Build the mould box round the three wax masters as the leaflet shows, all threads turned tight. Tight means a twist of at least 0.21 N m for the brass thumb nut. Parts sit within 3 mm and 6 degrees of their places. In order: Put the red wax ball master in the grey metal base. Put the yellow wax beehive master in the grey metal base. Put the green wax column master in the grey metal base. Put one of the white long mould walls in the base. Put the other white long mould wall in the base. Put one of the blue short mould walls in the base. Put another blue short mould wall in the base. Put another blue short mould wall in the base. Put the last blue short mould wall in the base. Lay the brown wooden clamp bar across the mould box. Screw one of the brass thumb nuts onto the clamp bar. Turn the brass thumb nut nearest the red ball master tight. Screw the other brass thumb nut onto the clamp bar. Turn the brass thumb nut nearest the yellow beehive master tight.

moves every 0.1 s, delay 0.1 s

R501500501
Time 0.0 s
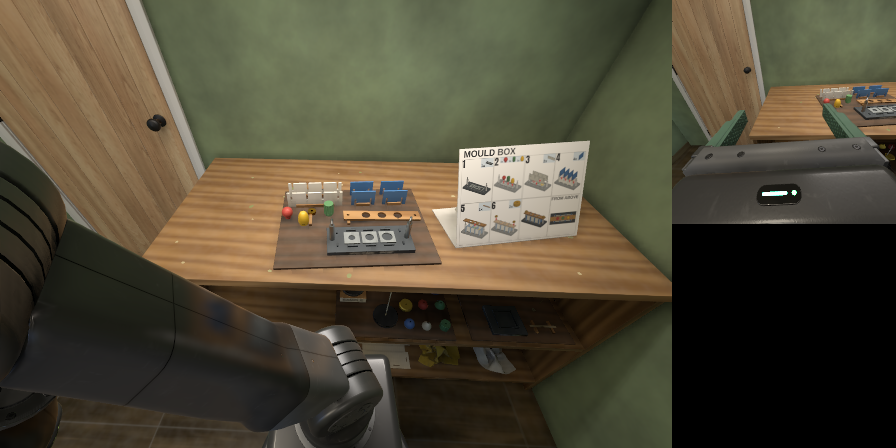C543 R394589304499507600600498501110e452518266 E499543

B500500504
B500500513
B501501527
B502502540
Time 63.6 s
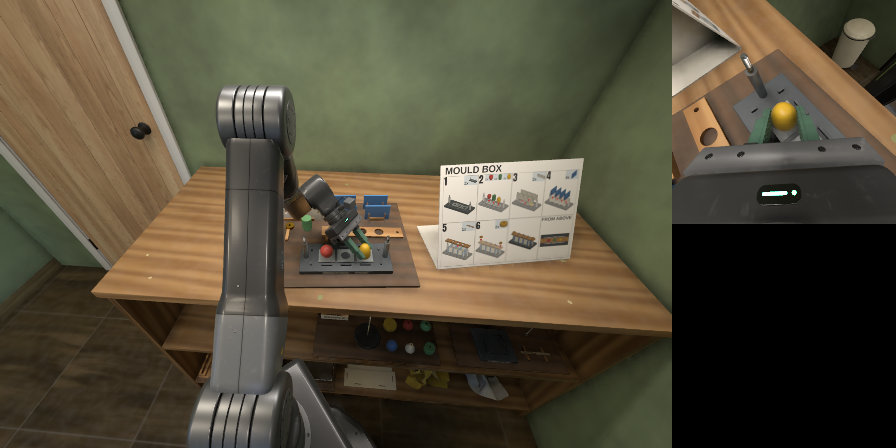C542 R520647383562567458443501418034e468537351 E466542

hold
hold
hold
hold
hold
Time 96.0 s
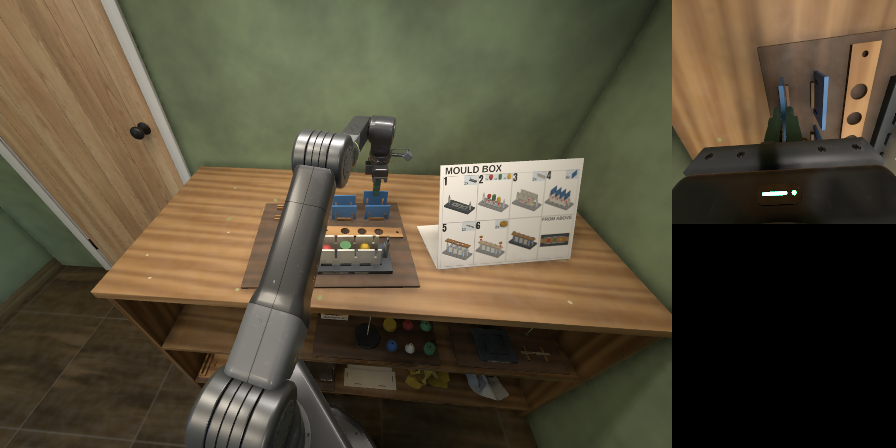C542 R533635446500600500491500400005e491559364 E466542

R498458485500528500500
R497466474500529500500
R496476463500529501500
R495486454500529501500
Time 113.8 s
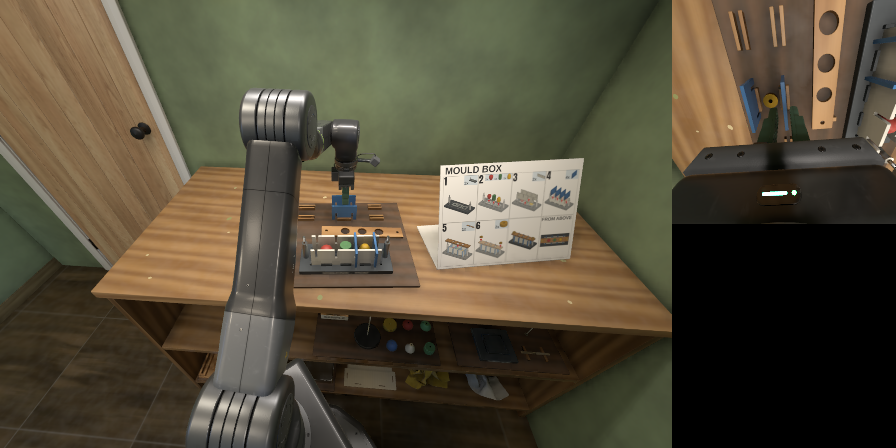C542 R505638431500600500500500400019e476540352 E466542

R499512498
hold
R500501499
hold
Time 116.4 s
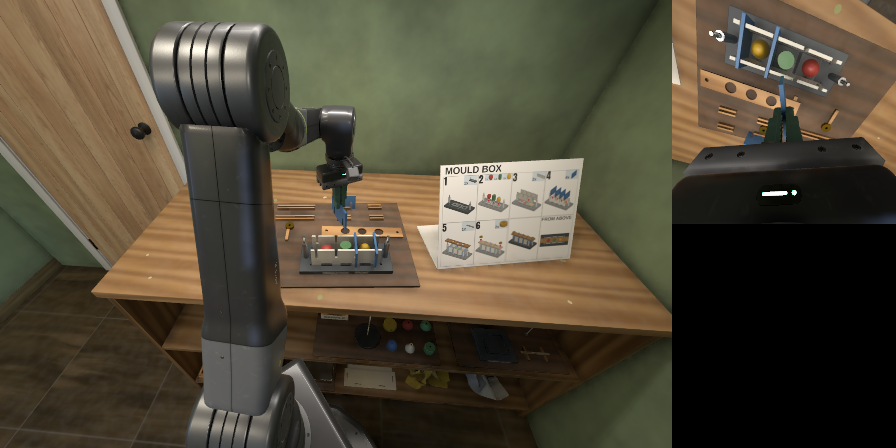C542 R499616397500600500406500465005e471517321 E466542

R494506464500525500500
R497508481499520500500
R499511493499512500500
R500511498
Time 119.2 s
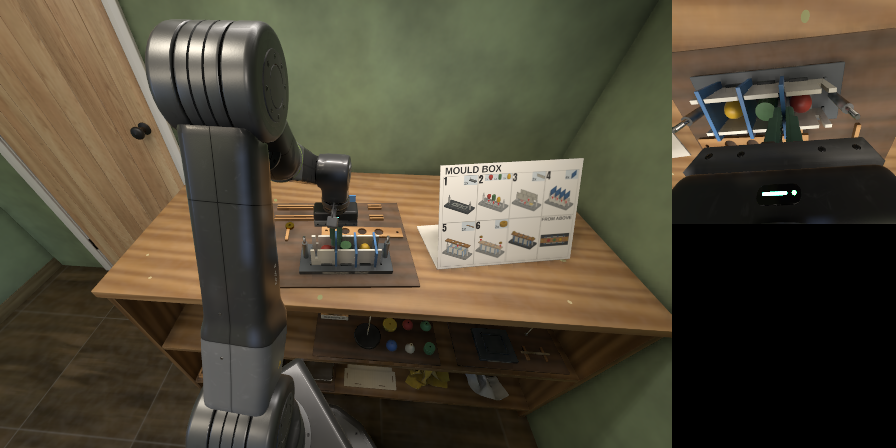C542 R497638384501600500400501501005e471517321 E466542

R499502499
hold
hold
R499499499
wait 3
R499499499500500500512
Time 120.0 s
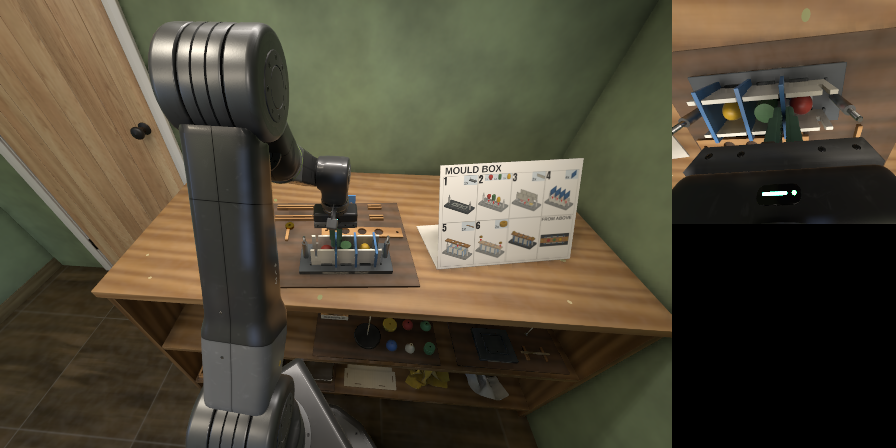C542 R497638384501600500400501501005e471517321 E466542

hold
hold
hold
R500496499
R500487499
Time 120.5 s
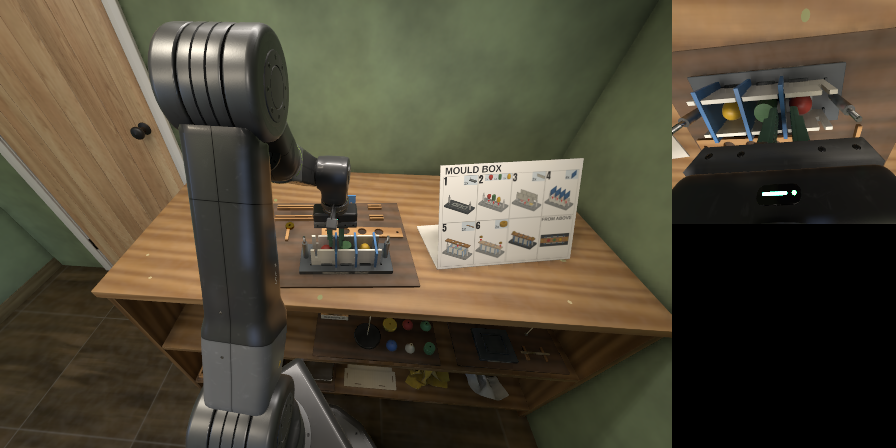C542 R497638384501600500400501501017e471517320 E466542

R500480501500496500500
R500480505500488500500
R501485515500480500500
R503491531500475500500
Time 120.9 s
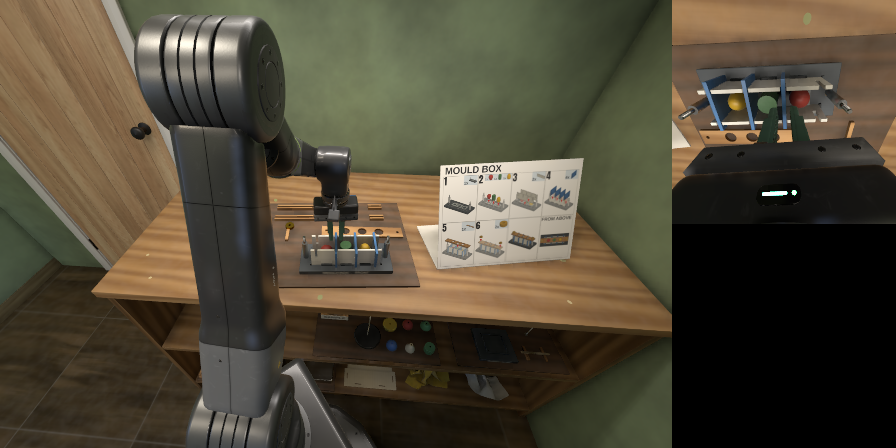C542 R497631386501600500401501489017e470516318 E466542

R505495544500472500500
R506498548500472500500
R506499547500472500500
R505499545500471500500
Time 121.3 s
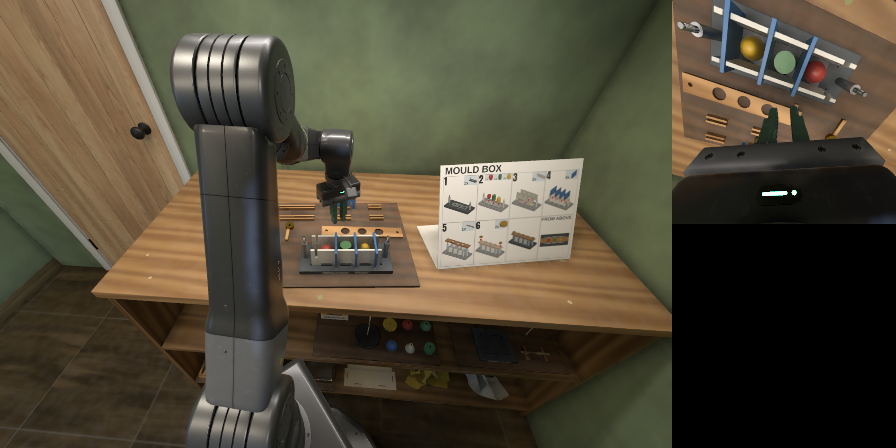C542 R500629404500600500413500450017e472523332 E466542

R505499545500470500500
R505499545500470500500
R505500545500471500500
R506500547501472500500
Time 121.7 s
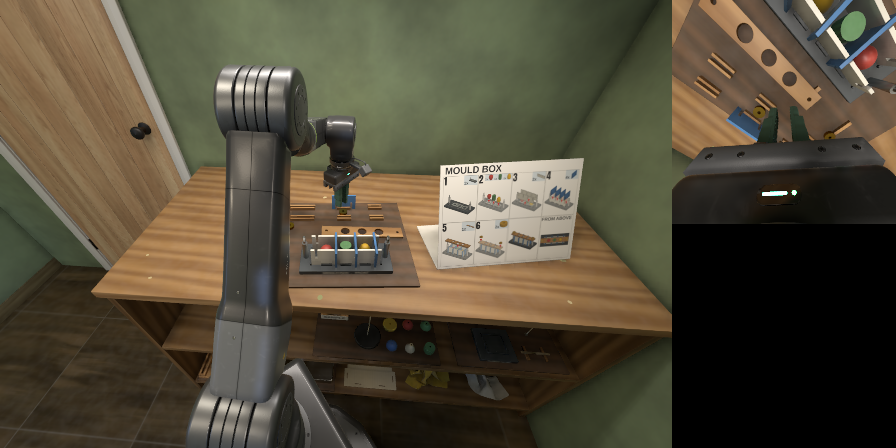C542 R502629424500600499443499418017e474534346 E466542

R506502547501472500500
R505505541500472500500
R503508531500474500500
R502511517501479500500
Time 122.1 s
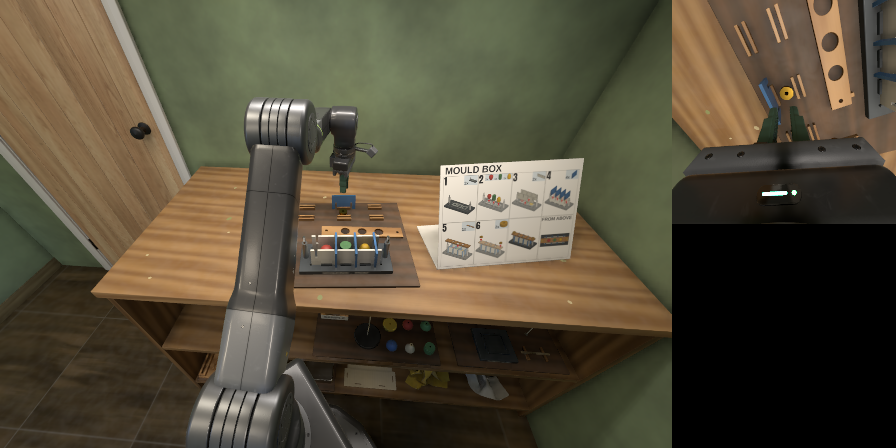C542 R505631443500600499482499402017e476548360 E466542

R501512505501485500500
R500511500
R500509499
R500505499
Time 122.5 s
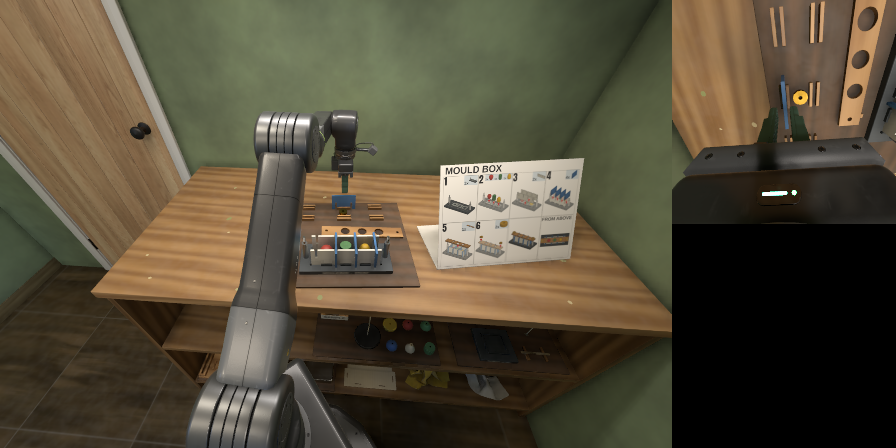C542 R505636446500600499500499400017e476551362 E466542

hold
hold
hold
hold
R498508497500499500509
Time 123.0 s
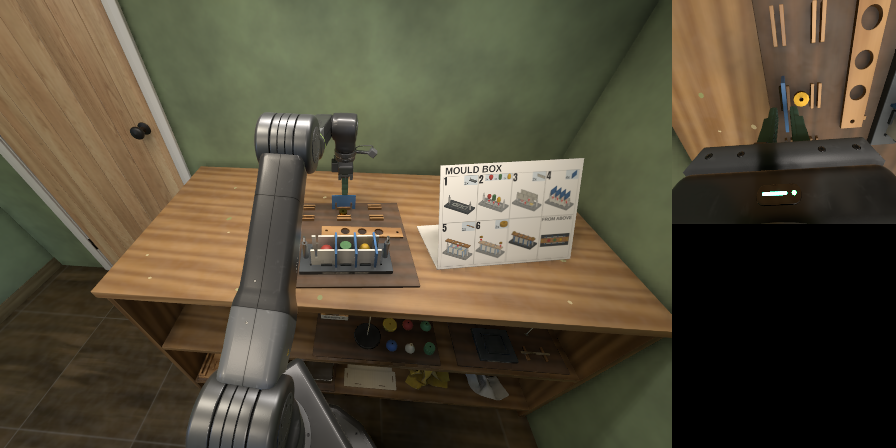C542 R505637446500600500499500400017e476551362 E466542

R497516496
R497516497
R499511498501500500500
R499505499
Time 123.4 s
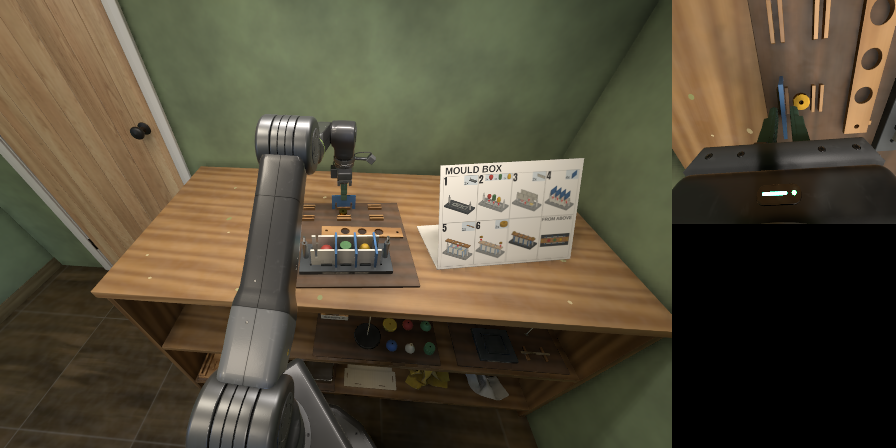C542 R504643446500600499500499400024e476552363 E466542

R500501499
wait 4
R499499499500500500474
hold
hold
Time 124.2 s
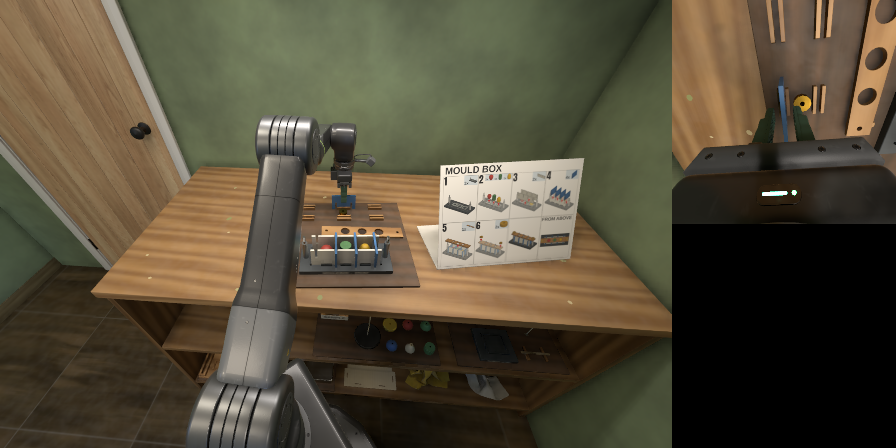C542 R504644446500600500500500400026e476553363 E466542

hold
hold
hold
R500493498500501500500
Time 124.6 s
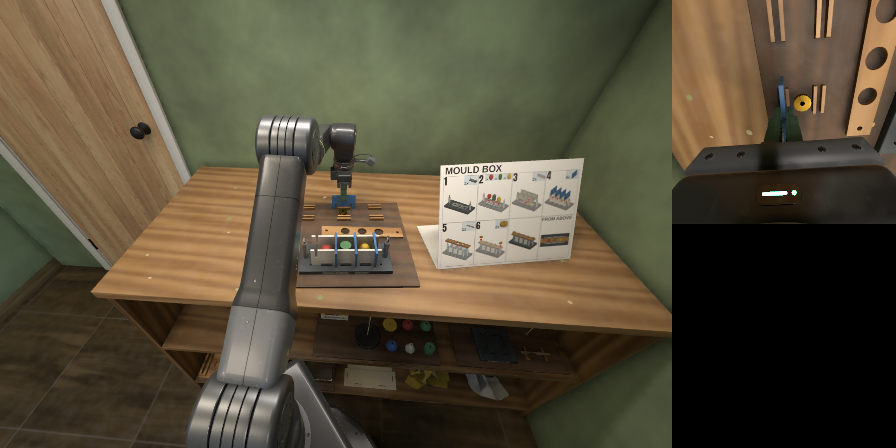C542 R504644446500600500500500400005e476553363 E466542

R500483498500502500500
R500470499500508500500
R500458498500517500500
R498455493500524500500
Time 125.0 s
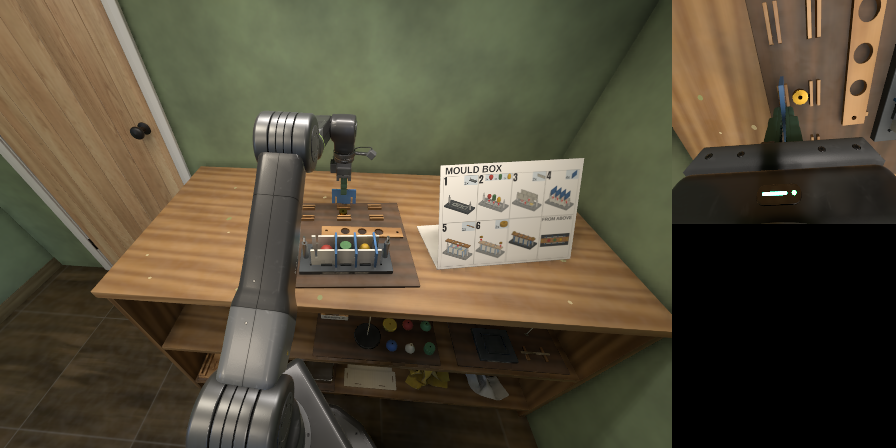C542 R504633445500600500487500401005e476549360 E466542

R495457485501528500500
R491466473500529500500
R487477461500529500500
R484488453500529500500
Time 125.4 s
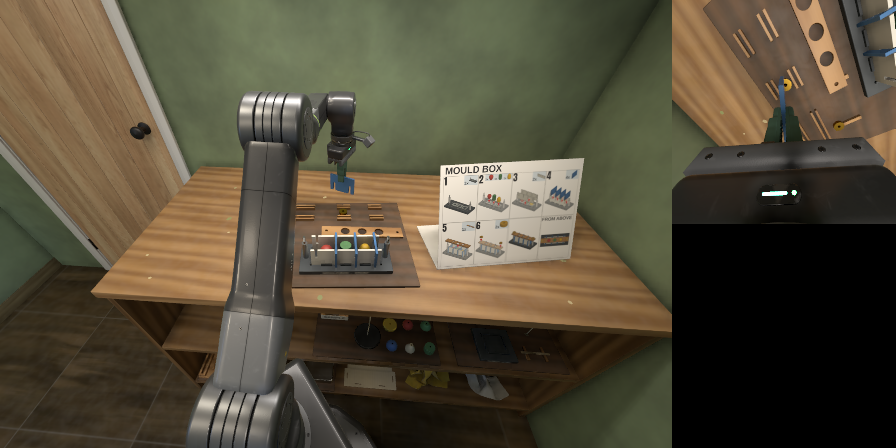C542 R502619438500600500452500412005e474540353 E466542

R483494448500529500500
R483498446499528500500
R482499445499528501500
R481499445500528501500
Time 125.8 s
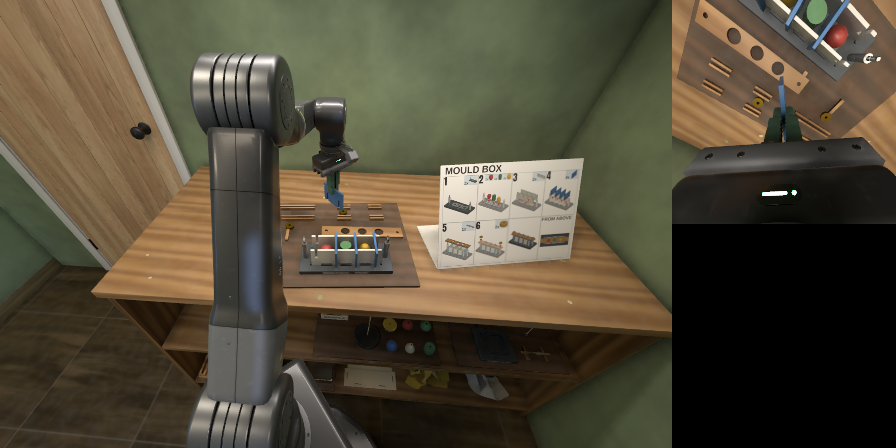C542 R493618413500600500417500445005e469522331 E466542

R482499445500527500500
R482500446500526500500
R482501448499524500500
R486504458499522500500
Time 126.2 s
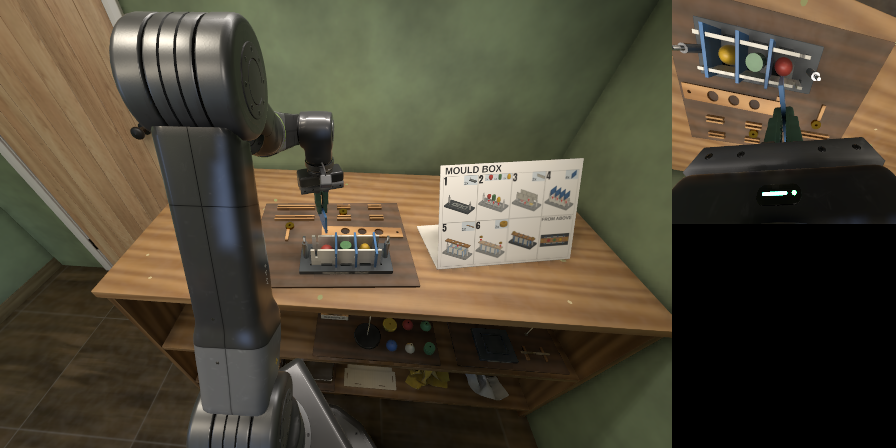C542 R486618393500600501403500476005e466515317 E466542

R492508474500519500500
R496511488500513500500
R498512496500506500500
R499509499
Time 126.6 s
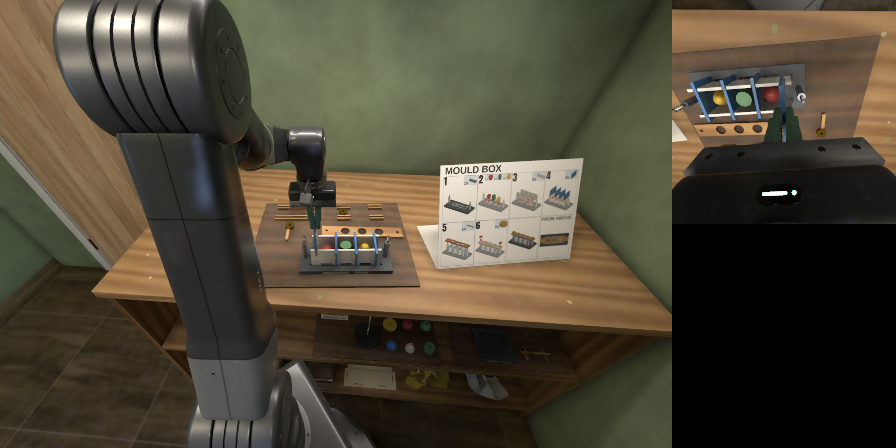C542 R483622384500600501400500500005e465512309 E466542

hold
hold
hold
hold
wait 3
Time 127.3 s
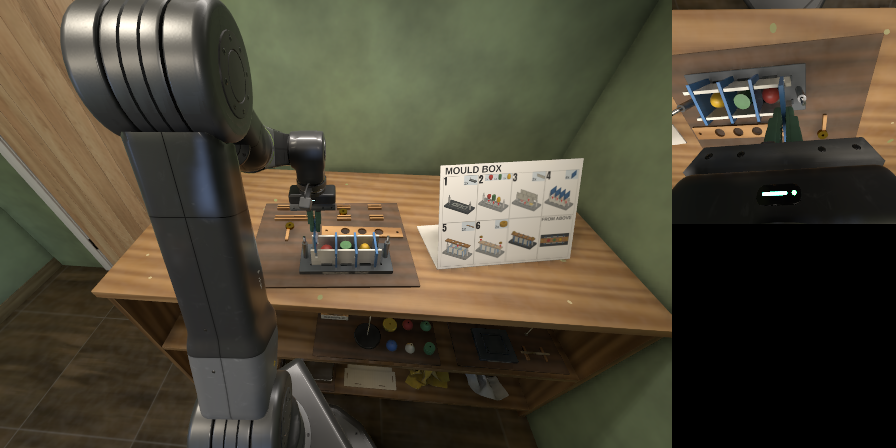C542 R483623384500600501400500500005e465512309 E466542

R500501500499500500500
R500504501
R500506501
R500507499
R500509499
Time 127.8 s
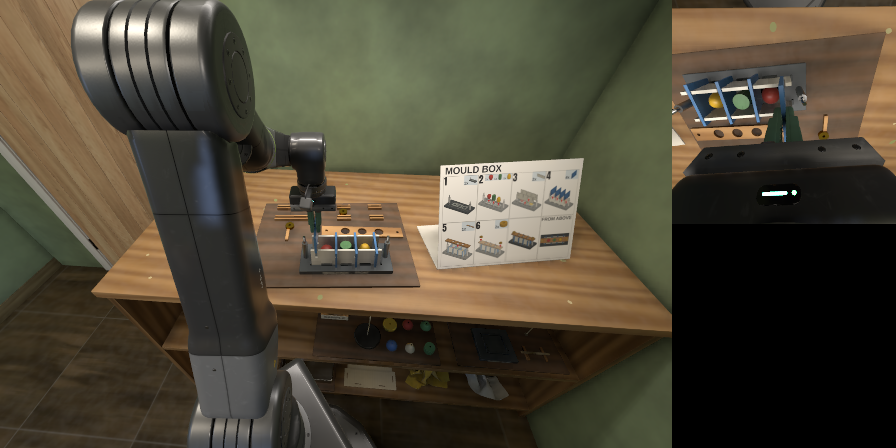C542 R483625384500600499400500500005e465513312 E466542

R499511499
R499511499
R500511499
R500510499
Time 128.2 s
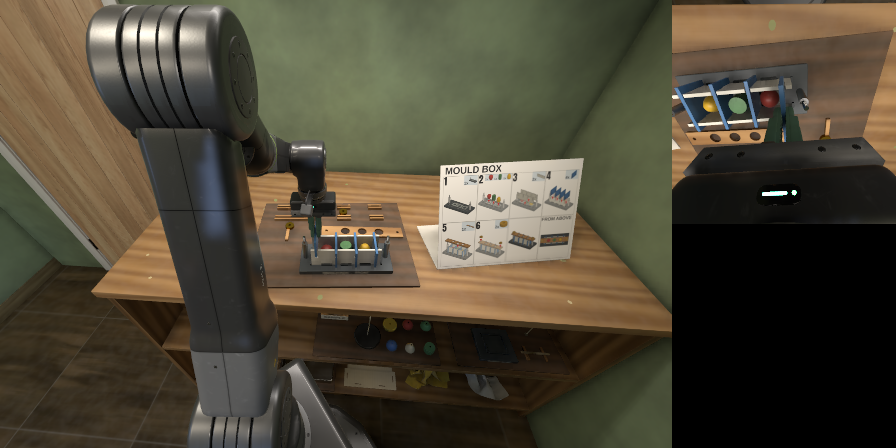C542 R483630384500600500400500500005e465514315 E466542

R500509499
R499510499
R499511499
R500511499
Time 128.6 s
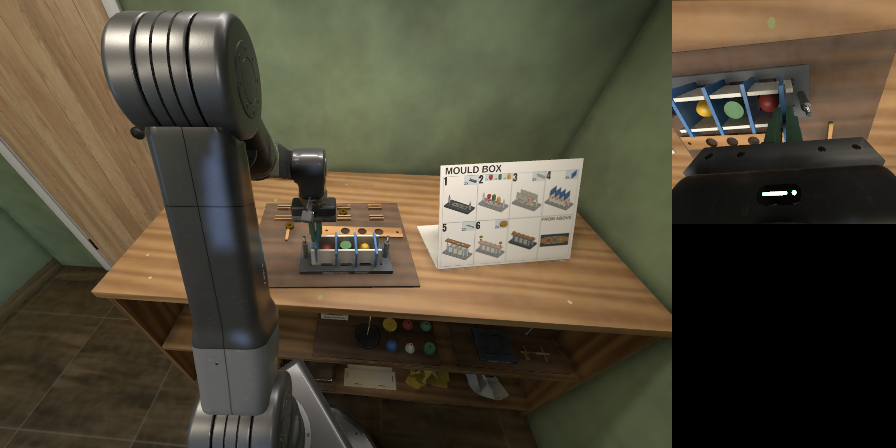C542 R483634384500600499400500500005e465515317 E466542

R500511499
R500509499
R499506499
R499503499
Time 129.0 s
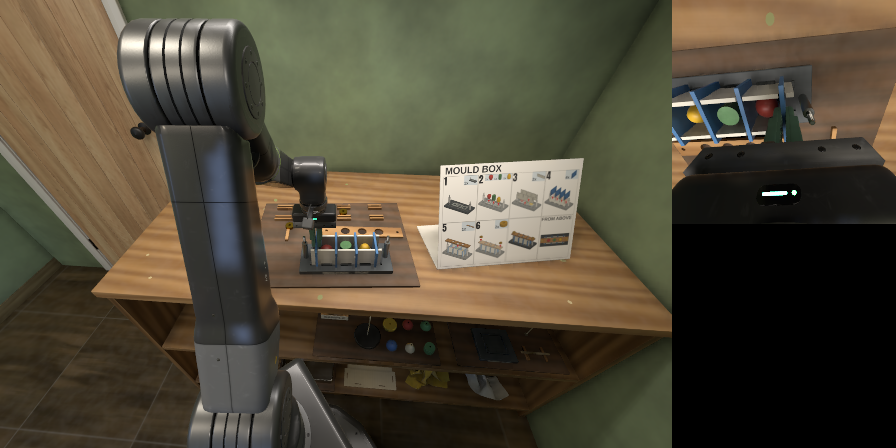C542 R483639384500600499400500500005e465516320 E466542

R500502499
hold
hold
R500499499
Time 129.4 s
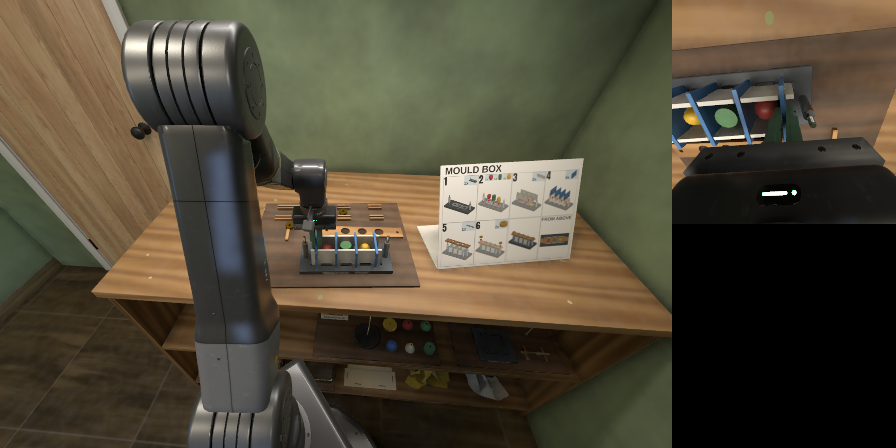C542 R483640384500600500400500500005e465516321 E466542

hold
hold
hold
R499500499500500500512
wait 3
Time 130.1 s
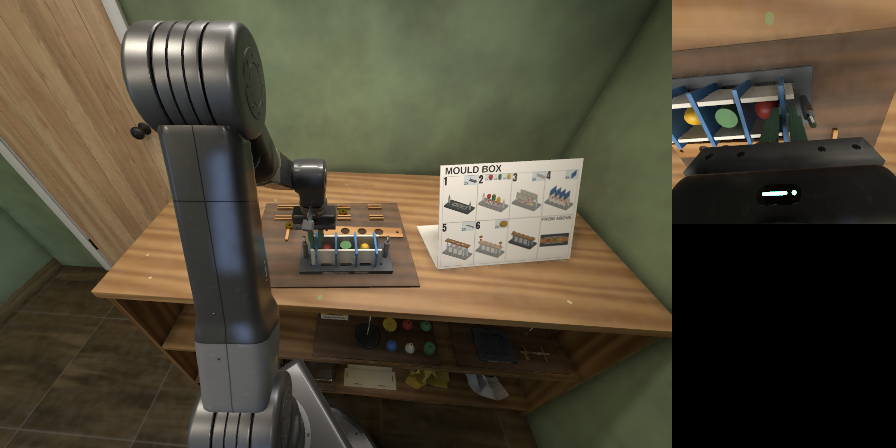C542 R483640384500600499400500500017e465517321 E466542

R500495499
R500485499
R501479500499497499500
R504481500495488495500
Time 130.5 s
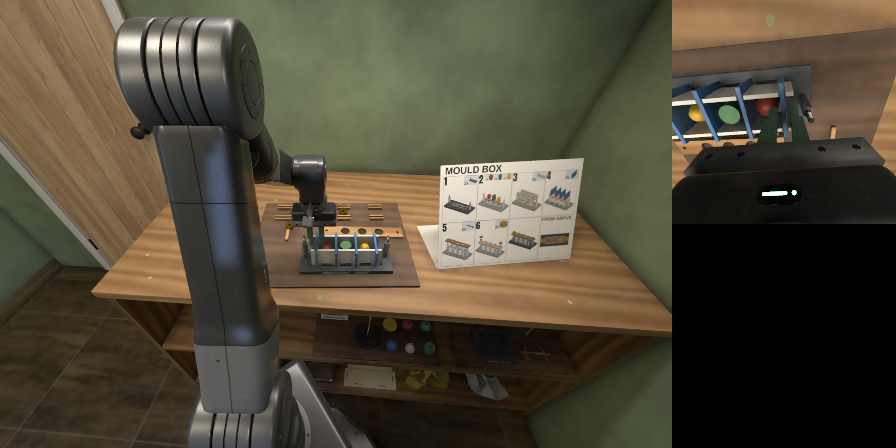C542 R483635384501600499400501499017e465515318 E466542

R510486504491480492500
R518491512490476490500
R527494519489474489500
R533496523489473488500
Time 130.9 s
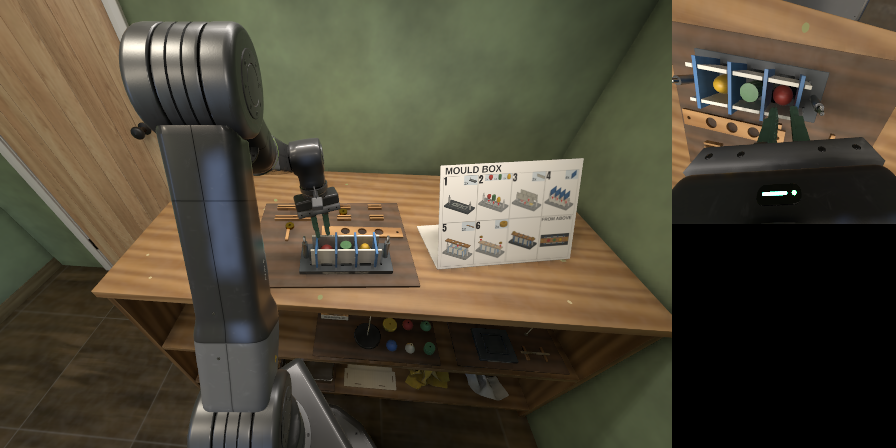C542 R489631388514598489405510470017e464517321 E466542

R535498525489473488500
R534498524489473488500
R532498523489473488500
R531499523489473488500
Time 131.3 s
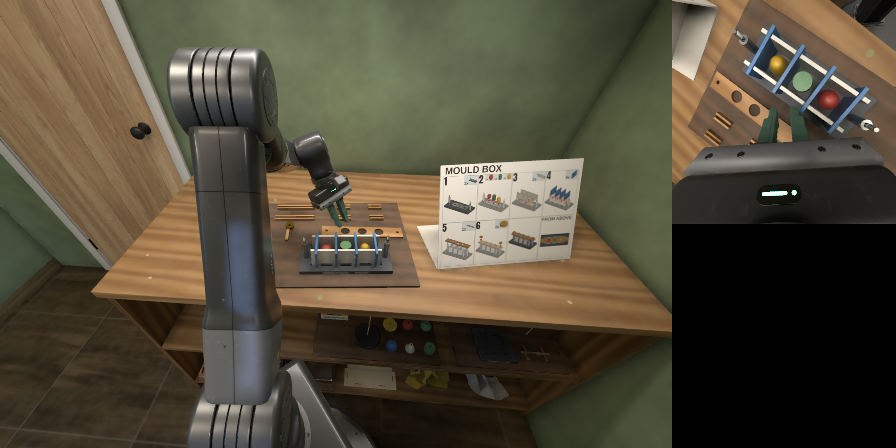C542 R506630400539590483431516429017e466525336 E466542

R530501523489473488500
R527504521490473488500
R522508517490473488500
R517513513489473489500
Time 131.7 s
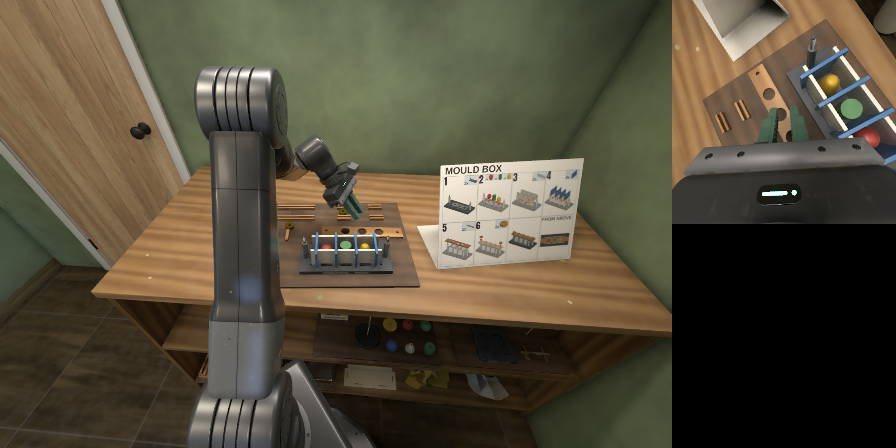C542 R516631408557581487462512408017e467530342 E466542

R512516509490475490500
R506517505493479491500
R502517501495485494500
R500515499
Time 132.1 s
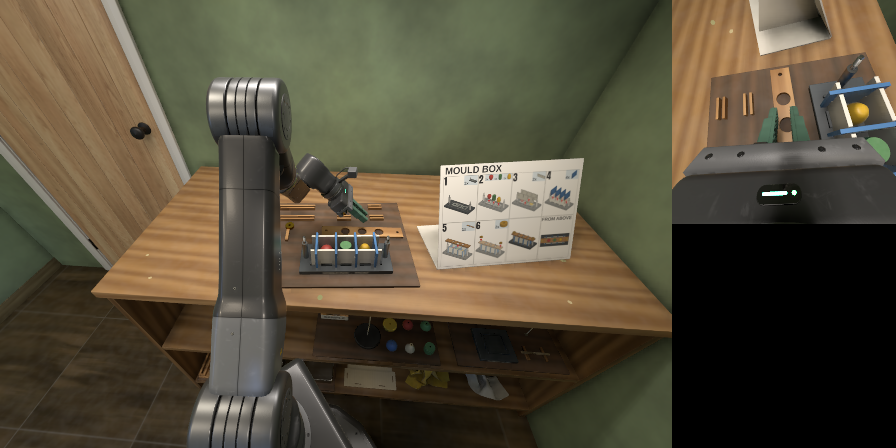C542 R521638412571571498496501400017e467534347 E466542

R500510499500498499500
R500505498
hold
hold
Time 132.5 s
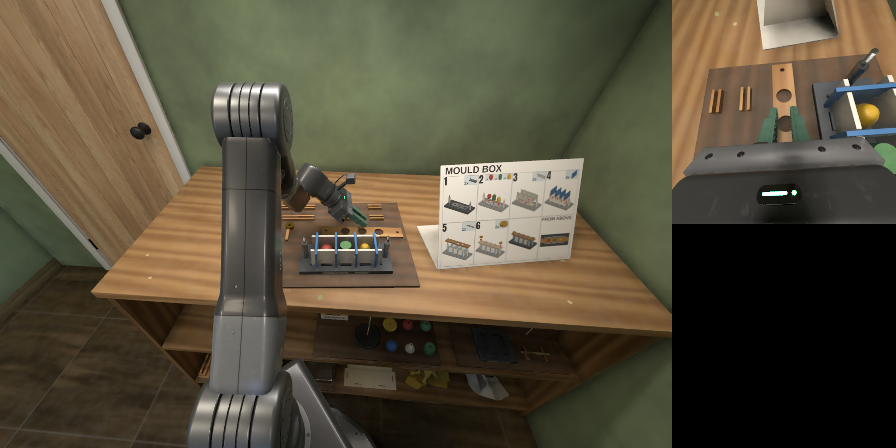C542 R521642412572570500499500400017e467536350 E466542

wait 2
R500501499500500500540
R500503499500500500540
R499506499500500500540
R499507499500500500540
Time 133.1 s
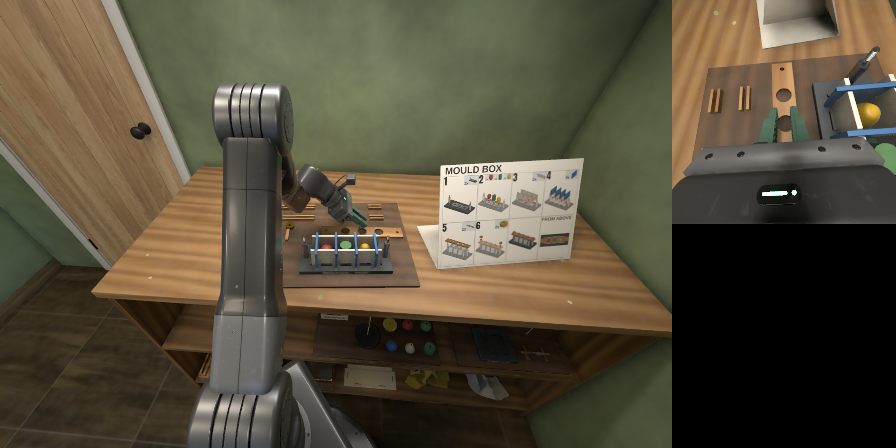C542 R521644412572570500499500400017e467537351 E466542

R500507499500500500539
R500507499
R500509499
R499509499
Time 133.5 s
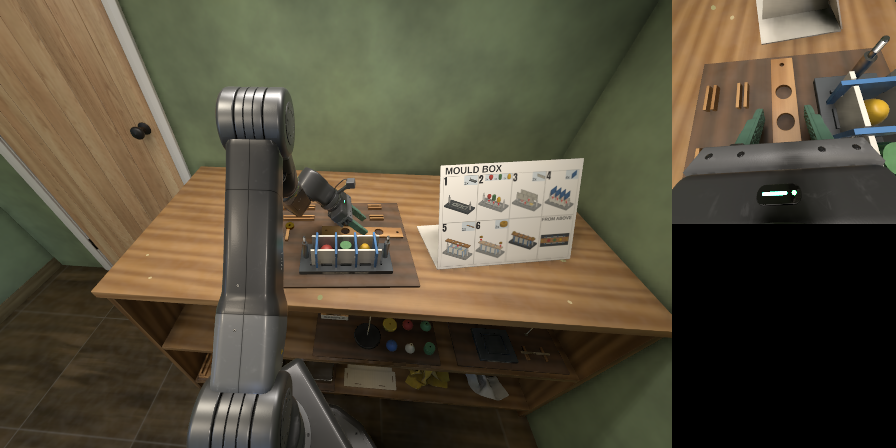C542 R521647412572570499499500400062e467539353 E466542

R500508498
R500507498
R500506499
R499504499
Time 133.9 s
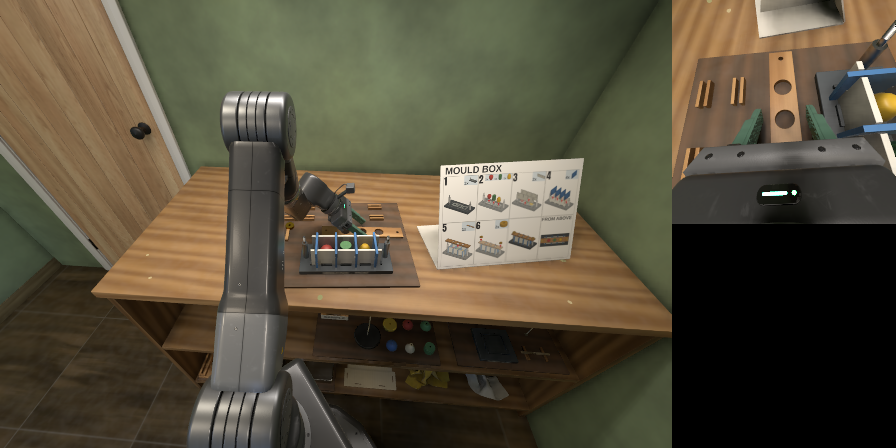C542 R521651412572570499499500400062e468541354 E466542

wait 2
R500499499
hold
R500499499501500500460
R500499499501500500460
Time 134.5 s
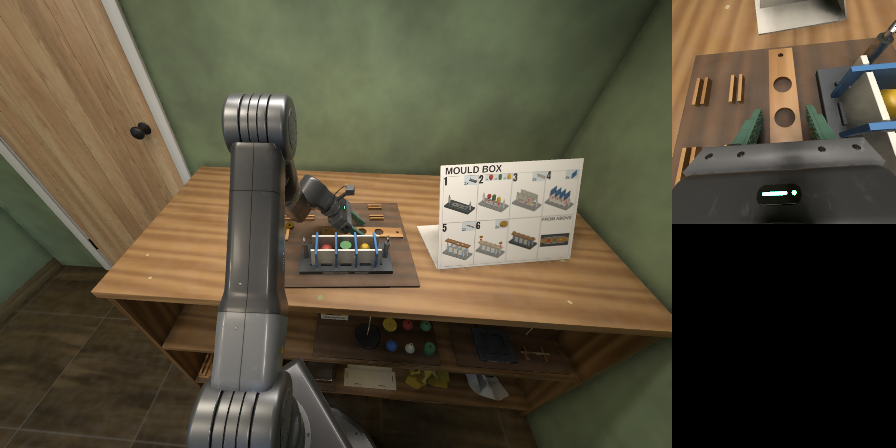C542 R521652412572570500499500400062e468541355 E466542

R500499499500500500460
hold
R500499498500500500460
R500499498500500500490
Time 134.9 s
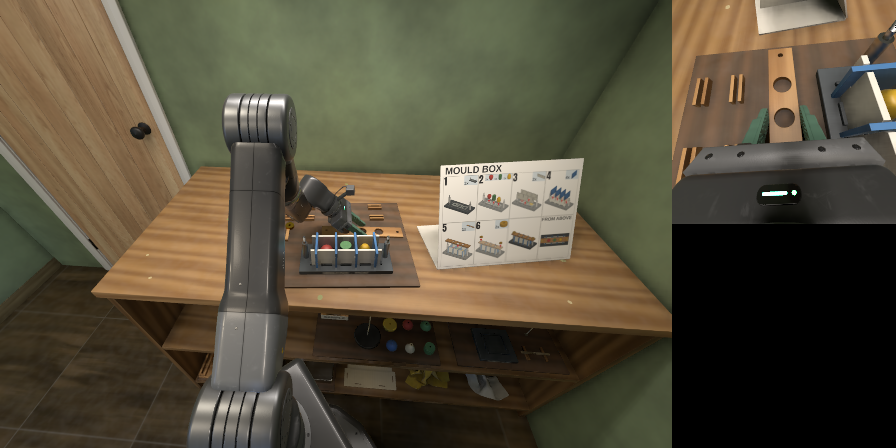C542 R521652412572570500499500400043e468541355 E466542

R500497499500500500490
R500488499500500500490
R499476499
R499463499
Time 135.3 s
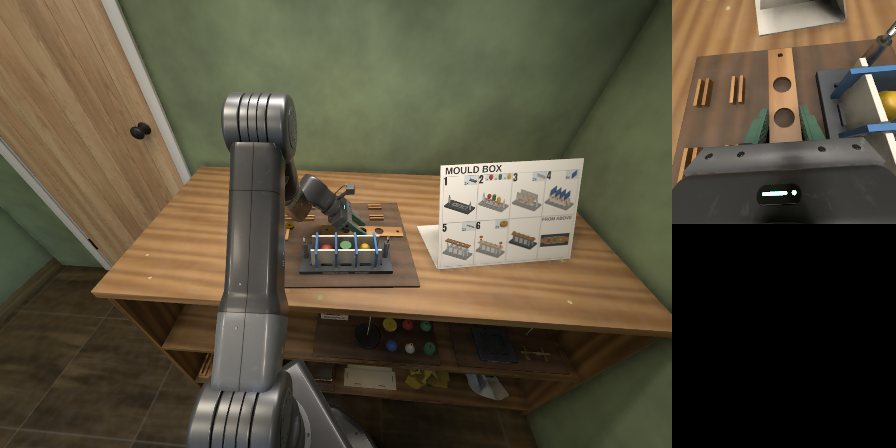C542 R521649412572570500499500400043e467539352 E466542

R499454498500500499500
R497450493
R493452485500500498500
R486462472
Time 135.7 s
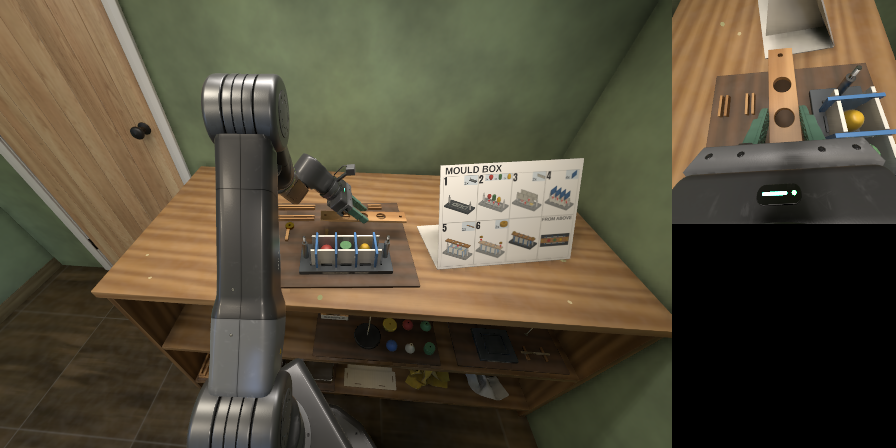C542 R520630410572569500500500400043e465528340 E466542

R480475461
R477488455500500499500
R476498454
R479506460500501499500
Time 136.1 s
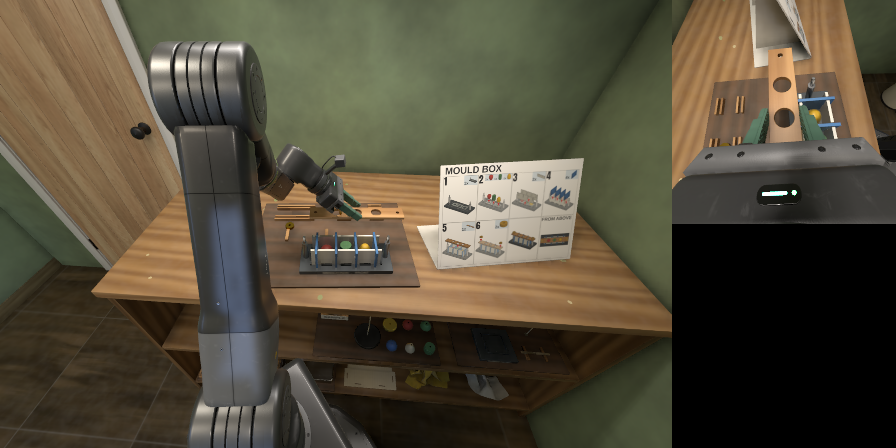C542 R511621394573568501500500400043e461519326 E466542

R484510469500501499500
R491512483
R497511494
R500507498
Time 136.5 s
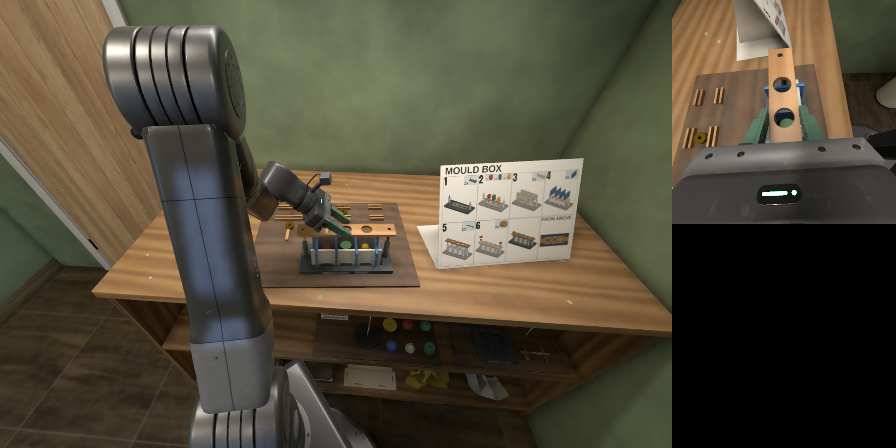C542 R506625384574567500500501400043e459518324 E466542

hold
hold
hold
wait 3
R500501500
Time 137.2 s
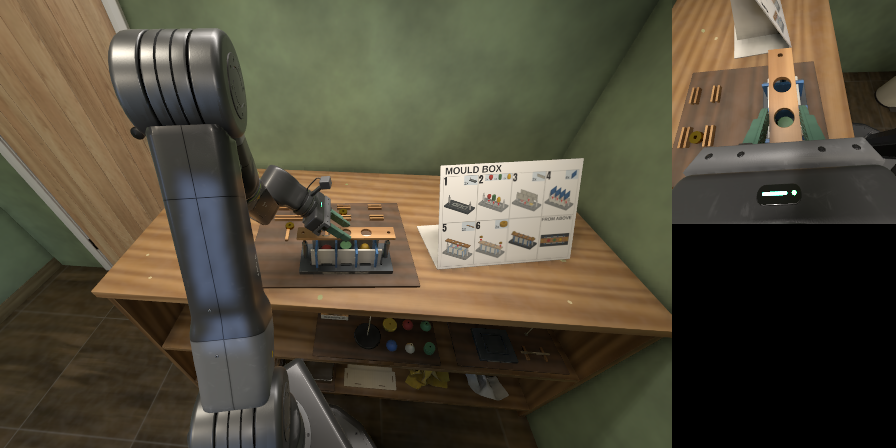C542 R506626384574567500499500400043e459518324 E466542

R501503500
R501504500
R500505499
R499505499
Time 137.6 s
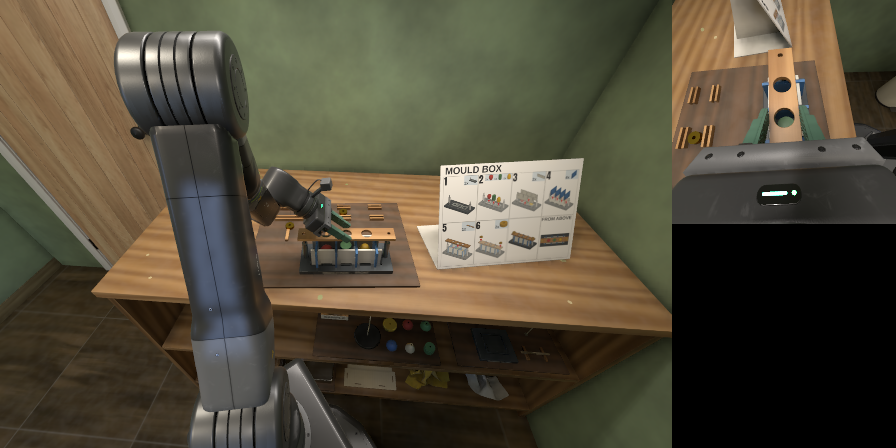C542 R506628384574567500499500400043e459519326 E466542

R500505499
R500505499
R500505499
R499505499
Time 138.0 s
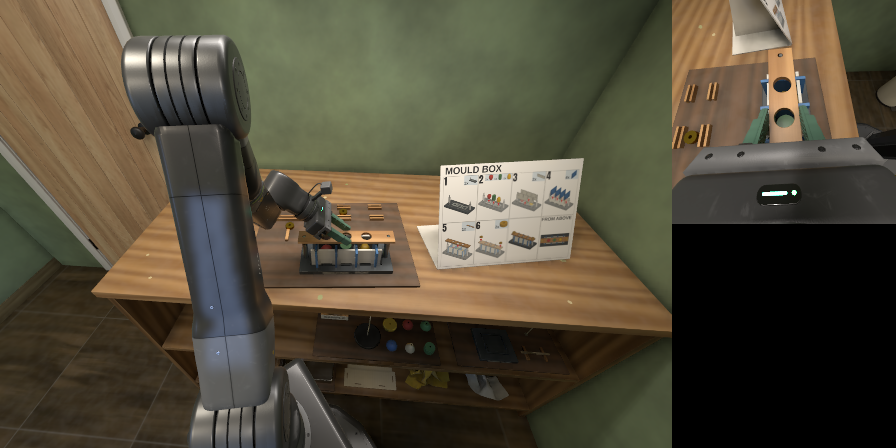C542 R506631384574567500499500400043e459520328 E466542

R499504500
R500502500
R501500499
R500500498
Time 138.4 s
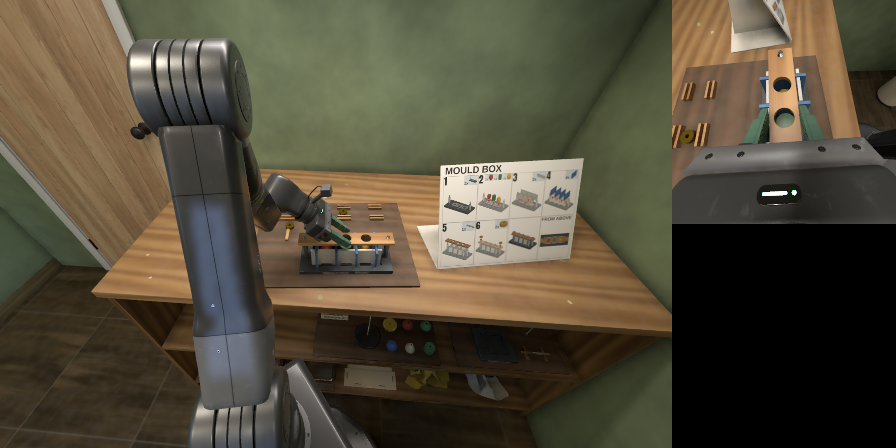C542 R506632384574567500499500400043e459521329 E466542

hold
R499501498
R499500499
R499500500
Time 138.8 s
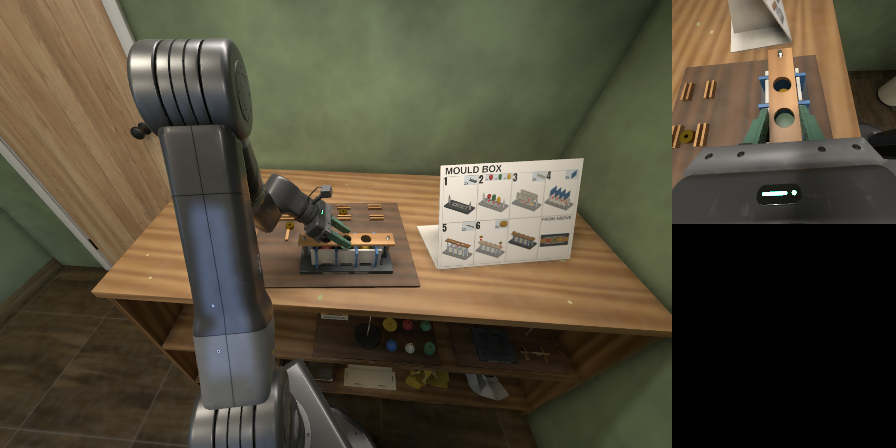C542 R506633384574567500499500400043e459521329 E466542

R500500500
R500501500
R500502499
R500503499
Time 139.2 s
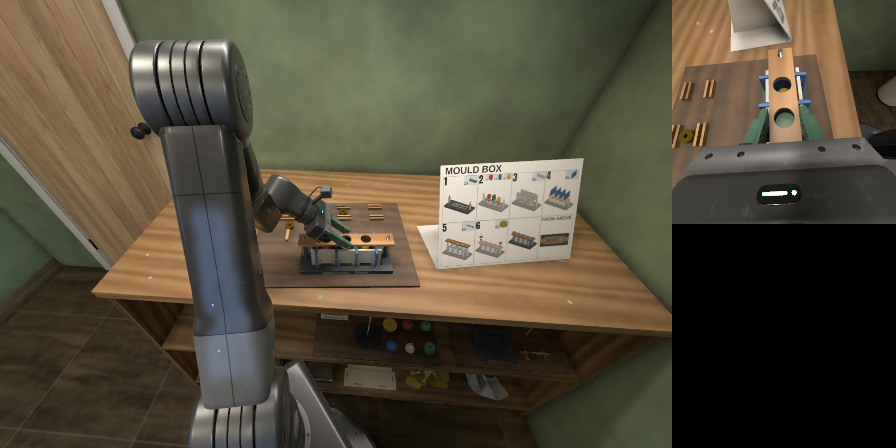C542 R506633384574567500499500400043e459521330 E466542

R500504499
R500503499
hold
hold
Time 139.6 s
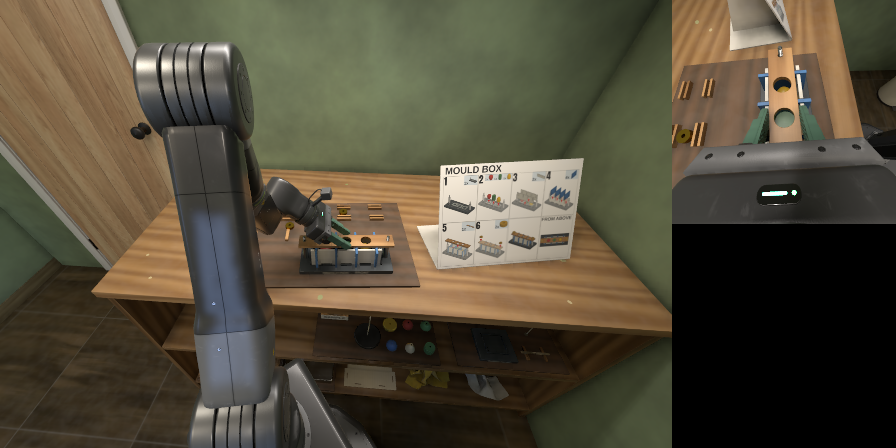C542 R506634384574567500499500400043e459522331 E466542

R500499499
hold
hold
hold
R500500499500500500511
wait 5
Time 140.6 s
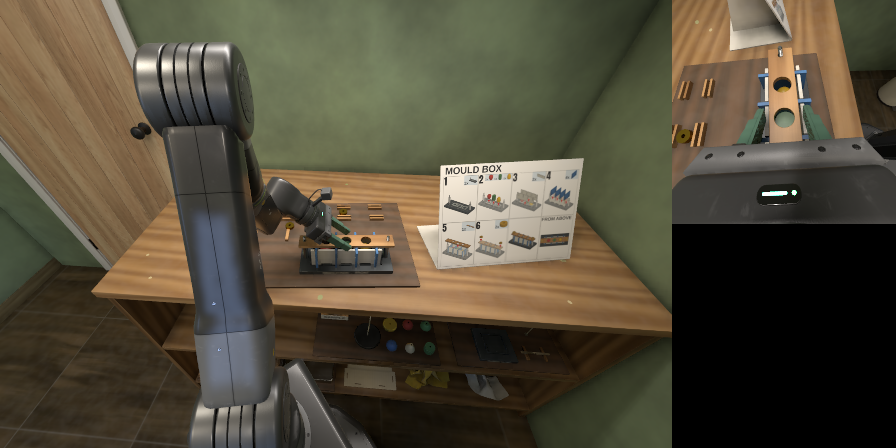C542 R506634384574567500499500400054e459522331 E466542

R499496499
R499486499
R498479501499497501500
R493481505495489505500
R484487513492483509500
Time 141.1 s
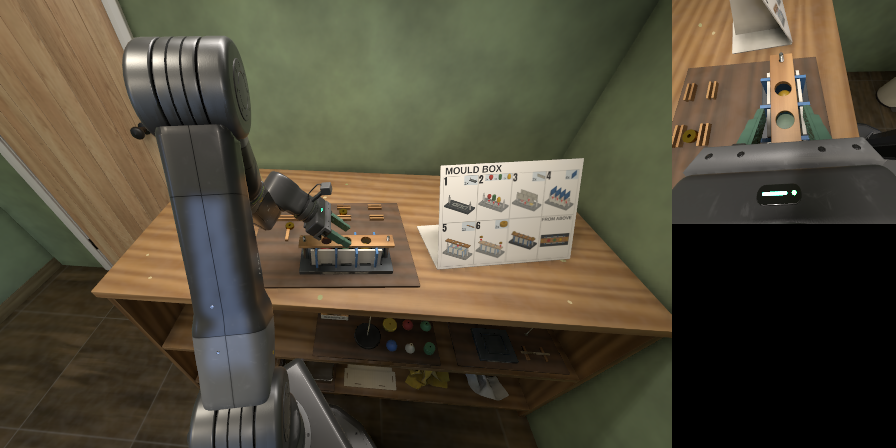C542 R506629385573568501503499400054e459518324 E466542

R471492524491479511500
R462497531490477512500
R458500533489476512500
R458501532489475512500
